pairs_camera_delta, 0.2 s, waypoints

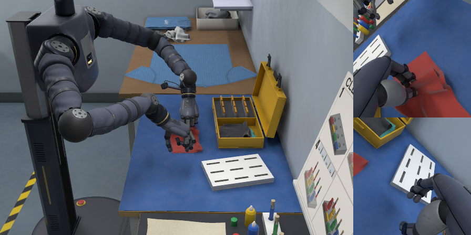R 8 110 1523, 1 88 48, 99 -6 10, 44, tips 15 18 124, 24 76 125, 6 77 125, -10 40 66, -21 39 59. L 37 54 1775, 1 88 48, 0 -48 88, 0, tips 15 -49 124, 23 -64 125, 6 -63 125, -10 -43 56, -22 -42 51. Base. Camera 946, -1 -88 -48

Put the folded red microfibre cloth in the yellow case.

R: position x=+0 y=+0 z=+0 grip=+1 thumb thumb_x=+0 thumb_y=+0 thumb_z=+0 index index_x=+0 index_y=+0 index_z=+0 middle middle_x=+0 middle_y=+0 middle_z=+0 ring ring_x=+0 ring_y=+0 ring_z=+0 little little_x=+0 little_y=+0 little_z=+0 | L: position x=+0 y=-17 z=-9 rotation rx=+0.0 ry=+0.0 rz=+0.1 thumb thumb_x=+4 thumb_y=-27 thumb_z=-14 index index_x=-1 index_y=+13 index_z=-4 middle middle_x=-1 middle_y=+15 middle_z=-6 ring ring_x=+0 ring_y=+0 ring_z=+0 little little_x=+0 little_y=+0 little_z=+0 | base forward=+0 left=+0 turn_left=+0.0
